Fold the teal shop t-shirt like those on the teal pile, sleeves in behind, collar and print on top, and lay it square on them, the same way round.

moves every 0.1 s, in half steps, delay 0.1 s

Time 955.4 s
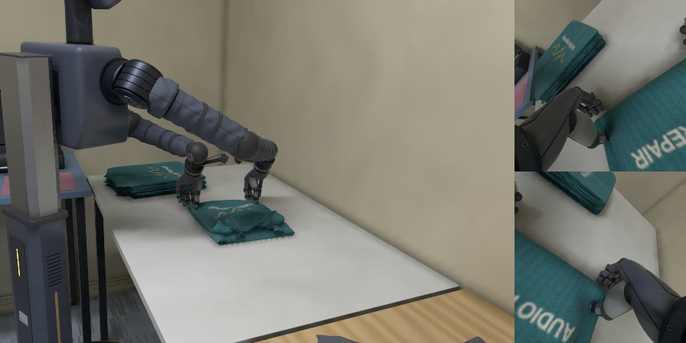C515 R501644673505599487461514591038t515520624i521573625m504574625r487574622l473576609e492572584 L450643651505599487539486409038t515479624i521427625m504427625r487426622l472424609e389578673

R502502501t500500501
R502504501
R500504500 L500504500
hold
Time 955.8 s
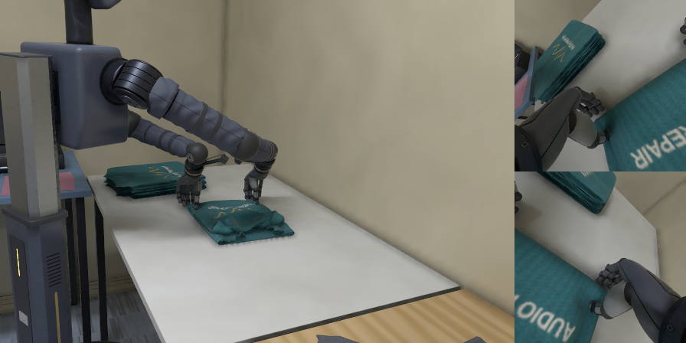C515 R502645673506599487461514591039t516520625i521573625m504574625r487574622l473576609e492572585 L450644651505599487538486409038t515479624i521427625m504427625r487426622l472424609e389578673

R501506498t500501500 L500504500t500501500
L500504500
Rt499501499 Lt500501501
R501508498 L503504499
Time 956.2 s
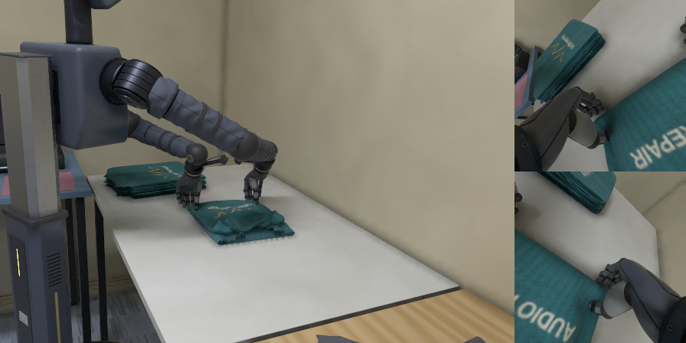C515 R502645673506599488461514591038t516520625i521573625m504574625r487574622l473576609e492572585 L450644651505599487538486409038t515480624i521427625m504427625r487426622l472424609e389578673

L503504499
L500504500
Ri500501501 L500504500t500501500
R501508498 L500506500
hold
Ri500502500
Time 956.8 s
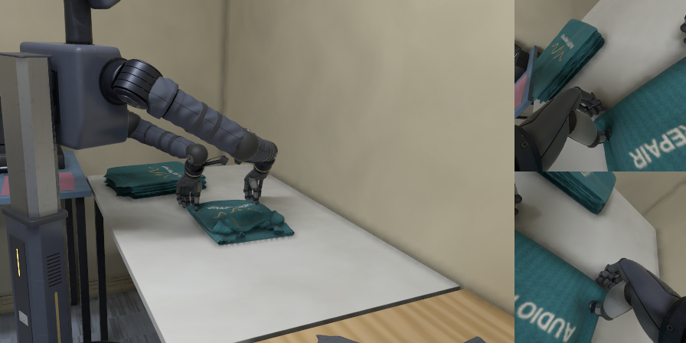C515 R501645673505599488461513591038t515520624i521572625m504574625r487574622l473576609e492572585 L450645651505599487538486409038t515479625i521427625m504427625r487426622l472424609e389579672

Rt499502500
hold
Ri501502500
Lt500501499
Ri501502501
Rt500503500i500500501r500495500l500495500 Lt500497500i500501500r500505500l500505500
Rt500508499i500497500m500498500 Lt500492500i500503500m500501500
Rt501514497i500494498m500496499r500496500l500495500 Lt501486498i500506499m500503499r500504500l500504500
Rt499500500i500499500m500499500r500503500l500502500 L502506501t501484496i500507498m500504499r500502500l500502500
Rt500499500i500500501r500498500l500498500 Lt501491498i500504499r500502500l500503500
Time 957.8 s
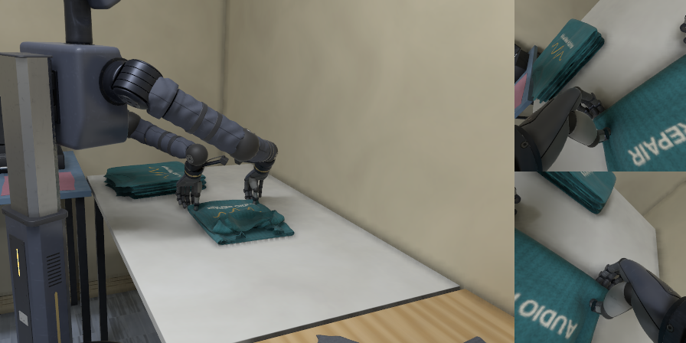C515 R502645673506599488461513591031t515525624i521570625m504572625r487569622l473571609e492572584 L450645651505599487538486409031t515475624i521430625m504428625r487431622l472429609e389579672

Rt500504500i500499500m500499500 L498506504t500507501i500497501m500500501r500498500l500498500
R500510500t501510498i500496499m500497499r500496500 Lt500510502i500496502r500497500
Ri500496499r500498500l500498500 Lt499510502
Rt500507499m500499500r500498500l500498500 L500506500t499508502
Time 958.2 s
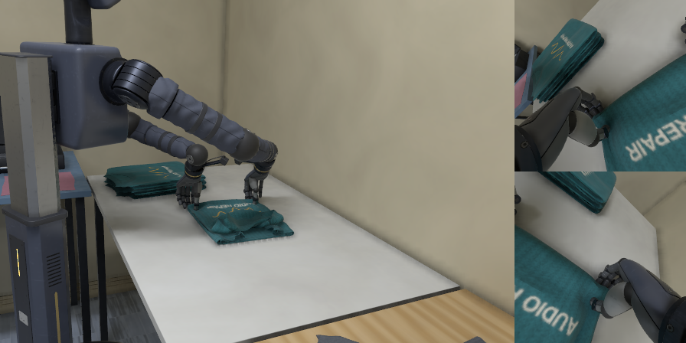C515 R502645673506599488461514591028t516526624i521568625m504570624r487567622l472569609e492572585 L450645651505599487538486409028t516473623i521431625m504430625r487430622l472428609e389579672

Rt500503500i499500500 L500508500
Rt500507499i500498500m500499500 Lt500498500i500501500m500501500r500506500l500506500
Rr500499500l500499500 Lt501492498i500504499m500502499
Rt501512497i500495499m500497500 L500506500t501486497i500507499m500503499r500505500
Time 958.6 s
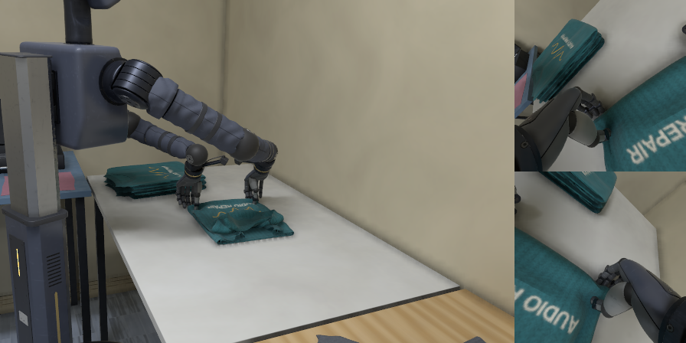C515 R502645672506599487461514591025t515528624i521566624m504569624r487565622l472567609e492572585 L450645651506599487538486409033t515478625i521431625m504430625r487431622l472429609e389579672

Rt501513497i500495499m500497500r500499500l500498500 Lt502480495i500509498m500505499
Rt501511497r500498500 L500506504t502480495i499508498r500501500
R499508502t500508499m500498500l500498500 Lt501485496m500504499r500502500l500502500
Rt501508498m500498500r500498500 Lt501490497i500506498m500504499r500503500l500503500
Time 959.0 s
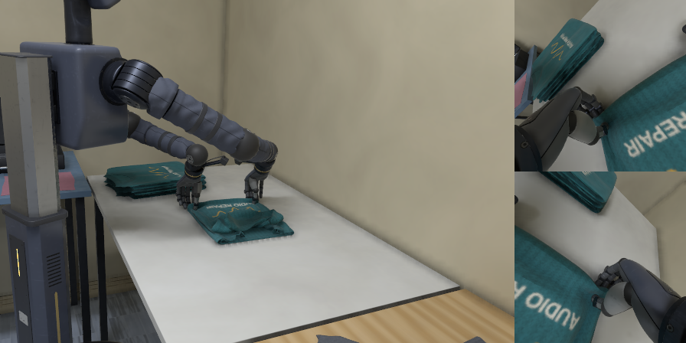C515 R502645672506599487461514591018t516532623i521563624m504567624r487564622l472566609e492572585 L450645650505599487538486409014t516465622i521438624m504434624r487436622l472434609e389579672

Ri500497500l500499500 Lt501493498i500505499m500503500r500503500l500504500
Rt501513496i499494499m500497499r500498500l500498500 Lt501492498i500505499m500503500
Rm500497499 Lr500502500
Rt501518494i499491497m500495499 Lt501487496i500508498m500504499r500502500l501501500
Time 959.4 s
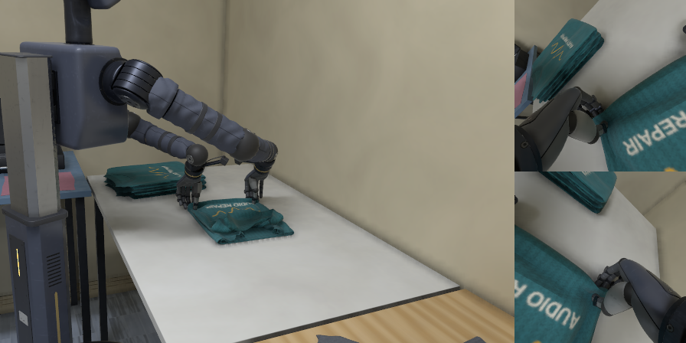C515 R502645672506599487461514591014t516534623i521562624m504565624r487562622l472564609e492572585 L450645651505599487538486409011t516464622i521439624m504436624r487439622l472438609e389579672

Rr500499500l500499500 Lm500504499l501501500
Rt502521491i500488496m500494498r500499500 Lt502482493i500511497m500506498r500502500l500502500
Rr500498500l500498500
Rt503522490i500486495m500494498 Lt503477490i499514495m500507497l500502500
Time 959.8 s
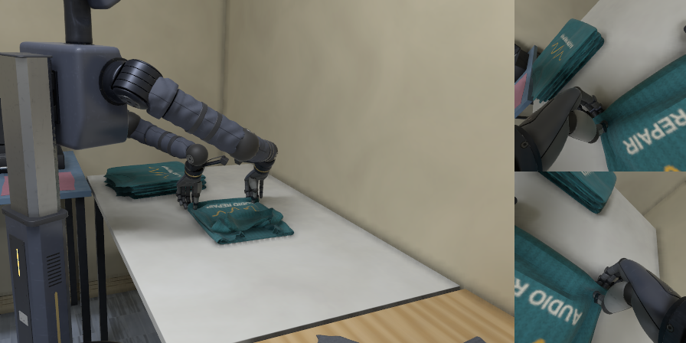C515 R502645673506599488461514591006t516540622i520560624m504562624r488560622l472562609e492572585 L450645651505599487538486409009t516463622i521440624m504438624r487441622l473439609e389579672

Lm500507498r500501500
Rt503524488i499485494m501494498r500499500l500499500 Lt503474488i499516494m500508497r500501500
Rt503525488i499484495m501493498r500498500l500498500 Lt503473487m500509497r500502500l500501500
L499506502t503473487i499517494
Ri500483494 Lt503473487i499518493l500501500
Rt503526487i500482493m500492497r500498500l501499500 Lt503472487m501509497r500501500l500502500
Lm501510497r500502500
Rt503527487l500499500 Lt503472486i498519492
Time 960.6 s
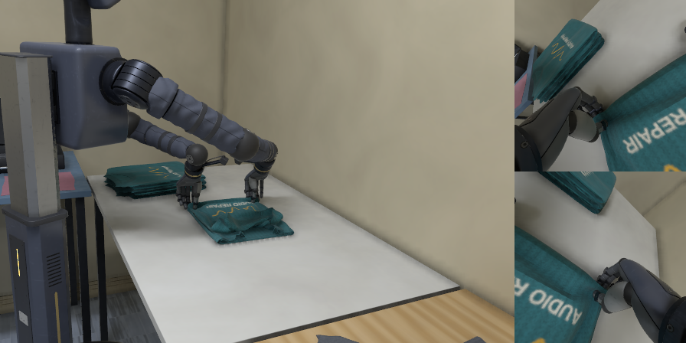C515 R502645673506599488461513591004t516540622i521559625m504560624r488556622l472558609e492572585 L450645651505599487538486409006t516461622i522440625m504439625r487444622l472442609e389579672

Rm500492497 Lt503471486m500510496l500501500
Rl500499500 L501506503m500510496r500501500
Rm500491497
R501510498i498482493r500499500 Li501520493r500501500l500501500
Rt503527486
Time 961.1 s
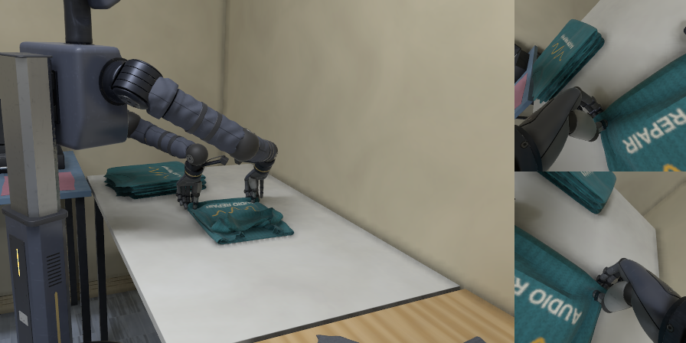C515 R502645673506599488461513591004t517541622i522559625m504560624r488555622l472557609e492572585 L450645651505599487538486409005t516461623i519440625m504441625r487446622l472444609e389579672

Rt503528486l500499500 Lm501510496
Ri497481493 Lt503470485i499521491r500502500l500501500
R501510498 Lm501511495
Rm501491496r500499500
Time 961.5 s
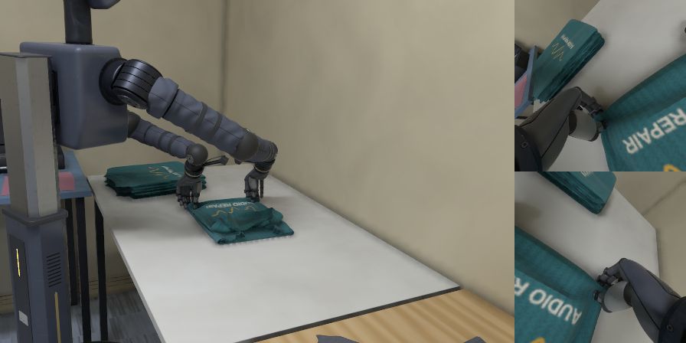C515 R502645673506599488461513591004t516541622i520560625m503559625r488554622l472556609e492572585 L450645651505599487538486409005t516460623i518441626m504441625r487447622l472445609e389579672

Rt503528486i500480492l500499500
R501506498 L499502502
R501498498 L499494502m500510496
R501490498502500501500 L500486500502498501500
R501482498i502480492m501491496 L500480500504498502500
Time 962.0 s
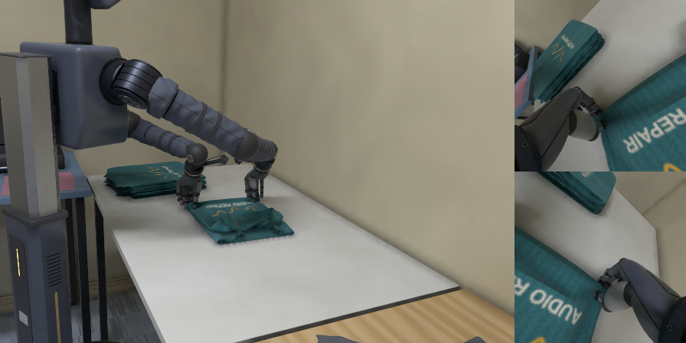C515 R502644672506599488461514591003t516541622i518559625m504559624r488553622l472555609e492572584 L450644651505599487538486409004t515460623i517441625m504442625r487448622l472446609e389578672

R501478498504500502500t504529485 L501476498504500502500i503521492l500501500
R501474498m500491497r500499500 L501474498
R501472498501500503500 L500470500504500502500m501509496
R500468500501500503500 L500470500t504470485i503522491
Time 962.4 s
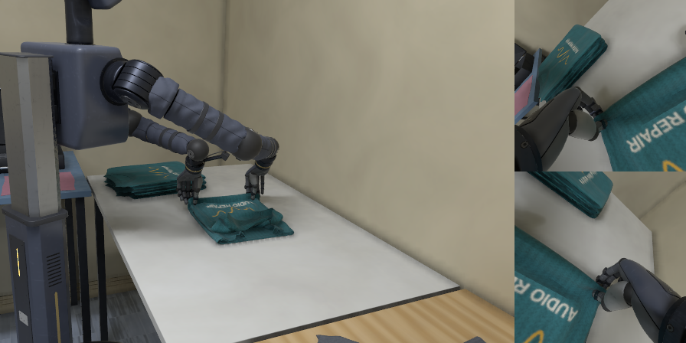C515 R502640672505599490461511591002t518541623i523558625m504558625r488553622l472555609e493571582 L450639650504599489539489408003t515460623i517441626m503443625r487448622l472446609e390577673

R498468499504500502500i496480492l500499500 L501468498502500501500m501510496r500501500
R501468498m501491496 L500466496502500501500
R501464498502500501500 L500464496504500502500t501468484i490517493l500501500e514474507
R500462500502500501500r500499500 L501462498m501512495e520458513
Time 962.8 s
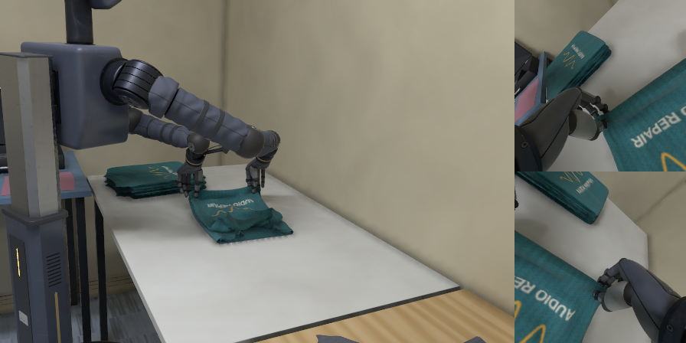C515 R502633672504600491461509592002t516541623i518559626m504557625r488553622l472554609e495569579 L450632650503600491539491408003t518461623i530445625m504442626r487449622l472447609e392575673

R501462498504500502500t504530485 L500460500502500501500i493519492r500501500e521450515
R501460498 L499458497502500501500i498522491e522448514
R499458497502500501500 L500456496504500502500t503469484l501501500e519450512
R499456497502500501500i503478491m501491496l500499500 L501454498t502468483m500512494e520448510
